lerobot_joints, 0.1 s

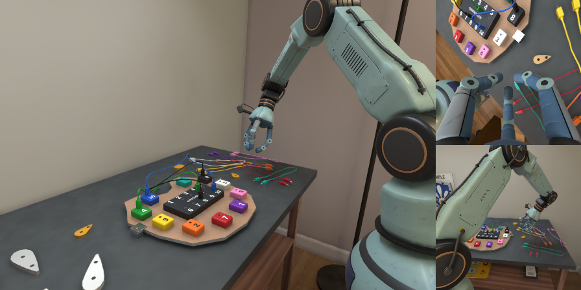R joints 40 32 88 32 76 27, 407 -224 896, 2 52 -85, 14 -85 -51, 22, tips 0 -19 147, 16 10 146, -16 9 147. Torso joints 189. Base. Camera 34 569 1143, 53 -80 -27, -83 -56 3
{"j1.pos": 40.3, "j2.pos": 32.0, "j3.pos": 88.1, "j4.pos": 31.6, "j5.pos": 75.9, "j6.pos": 27.0, "grip.pos": 15, "thumb_x.pos": 0.0, "thumb_y.pos": -18.9, "thumb_z.pos": 146.6, "index_x.pos": 16.2, "index_y.pos": 9.8, "index_z.pos": 146.4, "middle_x.pos": -16.4, "middle_y.pos": 9.3, "middle_z.pos": 146.5, "t1.pos": 188.6, "forward.pos": 0.0, "left.pos": 0.0, "turn_left.pos": 0.0}

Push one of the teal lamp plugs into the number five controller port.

{"j1.pos": 44.4, "j2.pos": 41.0, "j3.pos": 81.7, "j4.pos": 33.6, "j5.pos": 80.5, "j6.pos": 26.8, "grip.pos": 16, "thumb_x.pos": 0.0, "thumb_y.pos": -19.4, "thumb_z.pos": 146.7, "index_x.pos": 17.0, "index_y.pos": 9.1, "index_z.pos": 146.5, "middle_x.pos": -16.1, "middle_y.pos": 9.8, "middle_z.pos": 146.6, "t1.pos": 188.6, "forward.pos": 0.0, "left.pos": 0.0, "turn_left.pos": 0.0}
